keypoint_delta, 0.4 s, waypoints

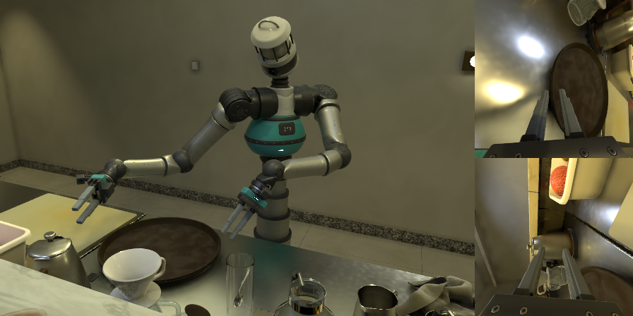R -436 483 974, -17 23 -96, 7 97 22, 34. L -20 562 1015, -58 72 -38, -76 -64 -4, 20. Camera 629, 0 31 95, 100 -1 0

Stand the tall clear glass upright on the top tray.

R521505486409452540460457492 L517484506504501498504501498
